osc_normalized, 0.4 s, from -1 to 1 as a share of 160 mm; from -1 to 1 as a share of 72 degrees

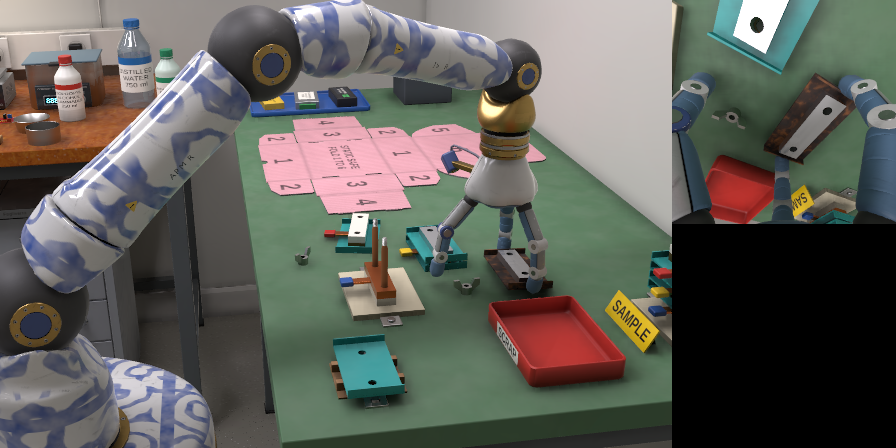R 605 159 874, -2 0 -100, 100 0 -2, 123, tips 0 -77 147, 59 31 149, -57 30 149. Base. Camera 253 -830 1362, 13 91 -38, 99 -15 -2

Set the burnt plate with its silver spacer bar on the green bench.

[-0.001, -0.004, -0.034, 0.000, 0.000, 0.000, -0.51, 0.000, 0.000, 0.000, 0.000, 0.000, 0.000, 0.000, 0.000, 0.000, 0.000, 0.000, 0.000]
